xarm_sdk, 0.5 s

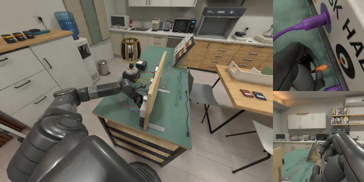R 384 -331 453, 38 79 -49, 78 1 62, 15, tips 17 25 107, 17 68 108, 6 43 75, -10 40 66, -22 39 60. L 414 246 56, -25 -53 -81, -88 -23 42, 1, tips 17 -35 106, 18 -56 109, 7 -45 63, -10 -43 55, -22 -42 51. Base. Head 35 44. Camera 59 48 609, 59 41 -69, 57 -82 0
right.set_servo_cartesian([384.2, -330.9, 452.9, 128.2, -37.9, 128.7])
right.set_gripper_position(137)
right.move_thumb(17.2, 25.4, 106.5)
right.move_index(17.2, 68.5, 107.6)
right.move_middle(6.4, 43.4, 74.7)
right.move_ring(-9.8, 40.2, 66.2)
right.move_little(-21.7, 39.1, 59.8)
left.set_servo_cartesian([413.9, 246.4, 55.6, 152.7, -24.1, -63.3])
left.set_gripper_position(7)
left.move_thumb(17.3, -34.8, 106.4)
left.move_index(18.4, -56.0, 108.6)
left.move_middle(6.6, -45.1, 62.6)
left.move_ring(-10.1, -43.4, 55.2)
left.move_little(-21.8, -42.3, 50.6)
base.move(0.0, 0.0, 0.0)
head.move(34.8, 43.6)

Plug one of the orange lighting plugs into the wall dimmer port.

right.set_servo_cartesian([384.0, -330.5, 453.0, 128.1, -38.0, 128.7])
right.set_gripper_position(135)
right.move_thumb(17.3, 25.4, 106.5)
right.move_index(17.2, 68.6, 107.7)
right.move_middle(6.2, 43.6, 75.2)
right.move_ring(-9.9, 40.3, 66.7)
right.move_little(-21.3, 39.0, 59.0)
left.set_servo_cartesian([416.0, 240.9, 56.8, 152.7, -24.7, -62.9])
left.set_gripper_position(0)
left.move_thumb(21.5, -59.6, 88.8)
left.move_index(24.6, -32.6, 89.1)
left.move_middle(6.6, -45.1, 62.8)
left.move_ring(-10.1, -43.4, 56.2)
left.move_little(-21.3, -42.3, 50.8)
head.move(34.8, 43.5)
